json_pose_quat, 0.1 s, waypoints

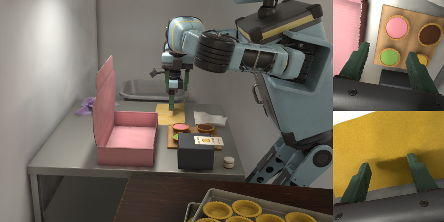R 443 -74 42, 0 0 -100, -1 -100 0, 55. L 429 128 184, 1 0 -100, -100 3 -1, 56. Base. Camera 460 1450 580, 0 -94 -35, -100 -1 3
{"right": {"position": [0.443, -0.074, 0.042], "rotation": [0.002, 1.000, -0.007, 0.002], "gripper": 0.055}, "left": {"position": [0.429, 0.128, 0.184], "rotation": [0.002, -0.698, 0.716, -0.002], "gripper": 0.056}, "base": [0.000, 0.000, 0.000]}

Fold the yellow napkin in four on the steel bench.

{"right": {"position": [0.443, -0.075, 0.019], "rotation": [0.002, 1.000, 0.000, 0.005]}, "left": {"position": [0.429, 0.128, 0.185], "rotation": [0.003, -0.698, 0.716, -0.003]}}
